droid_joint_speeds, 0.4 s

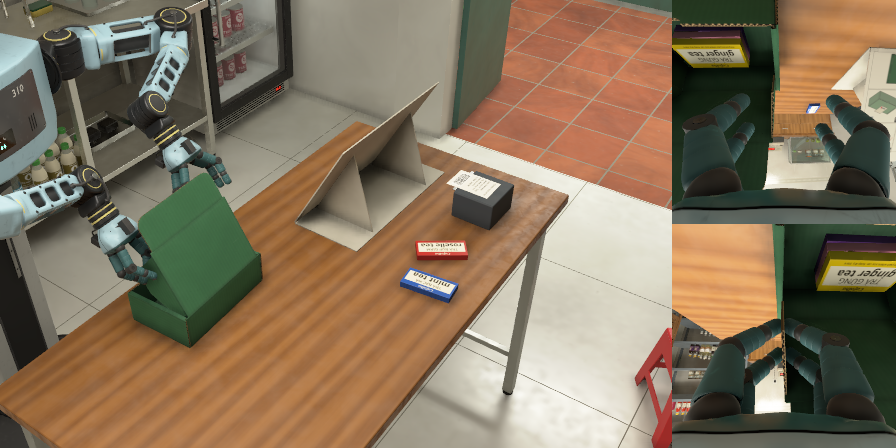R joints 93 30 -112 122 40 -82 20, 477 -82 935, 65 -8 -76, 12 99 0, 0, tips 19 -7 130, 19 5 130, -19 6 130, -19 -6 130. L joints 88 63 -102 137 -141 69 166, 471 171 974, 65 -7 -76, 15 99 3, 79, tips 19 51 131, 19 -44 132, -19 -43 132, -19 46 132. Torso joints 715. Base. Camera 1302 -1032 1984, -32 73 -61, 92 39 0

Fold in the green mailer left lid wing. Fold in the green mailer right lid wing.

[-0.08, -0.07, -0.13, 0.06, -0.33, -0.14, 0.21, 1.00, 0.000, 0.000, 0.000, 0.000, 0.000, 0.000, 0.000, 0.000, 0.000, 0.000, 0.000, 0.000, 0.23, 0.47, 0.15, -0.23, 0.86, -0.28, -1.37, 0.00, 0.000, 0.010, 0.001, 0.000, -0.017, 0.001, 0.000, -0.017, 0.001, 0.000, 0.017, 0.001, 0.000, 0.000, 0.000, 0.000]
